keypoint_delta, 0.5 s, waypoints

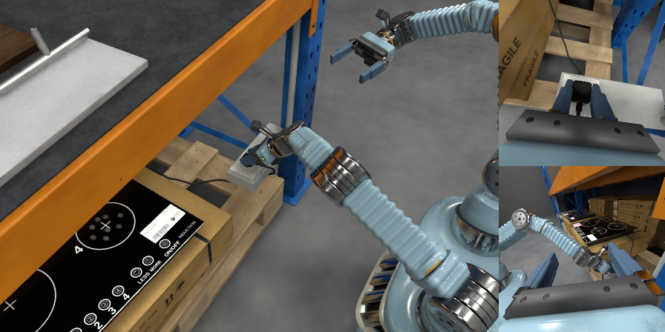R 260 755 1071, -77 14 -63, -63 -4 77, 94. L -1 1055 1036, -60 71 37, 52 0 85, 35. Camera 1435, 0 73 69, 100 0 0

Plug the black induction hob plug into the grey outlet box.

R500500500 L498521500486504470521504528
